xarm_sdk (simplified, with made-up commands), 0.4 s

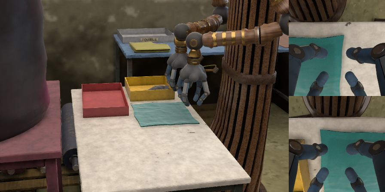R 244 33 118, 0 -1 -100, 63 78 0, 58, tips 0 -38 179, 38 0 179, 0 39 179, -39 0 179. L 220 238 117, 0 0 -100, -78 63 0, 59, tips 0 39 179, 39 0 179, 0 -39 179, -39 0 179. Base. Camera 603 2006 808, -8 -93 -35, -100 9 1
right.set_servo_cartesian([244.4, 32.9, 118.2, -179.8, 0.5, 140.9])
right.set_gripper_position(251)
right.move_thumb(0.0, -38.4, 178.7)
right.move_index(38.3, 0.2, 178.9)
right.move_middle(0.1, 38.9, 178.9)
right.move_ring(-38.8, 0.1, 178.9)
left.set_servo_cartesian([219.7, 238.0, 117.4, 179.9, -0.2, -128.9])
left.set_gripper_position(255)
left.move_thumb(0.0, 39.1, 178.8)
left.move_index(38.8, 0.0, 179.0)
left.move_middle(0.0, -39.2, 179.2)
left.move_ring(-38.9, 0.0, 179.0)
base.move(0.0, 0.0, 0.0)

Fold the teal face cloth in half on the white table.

right.set_servo_cartesian([240.8, 38.2, 118.4, -180.0, 0.0, 140.9])
right.set_gripper_position(252)
right.move_thumb(0.0, -38.6, 178.7)
right.move_index(38.6, 0.2, 178.8)
right.move_middle(0.1, 39.1, 178.8)
right.move_ring(-39.1, 0.1, 178.8)
left.set_servo_cartesian([219.7, 237.6, 117.5, 179.9, -0.2, -128.9])
left.move_thumb(0.0, 38.8, 179.3)
left.move_index(39.2, 0.0, 179.1)
left.move_middle(0.0, -39.5, 179.3)
left.move_ring(-39.3, 0.0, 179.1)
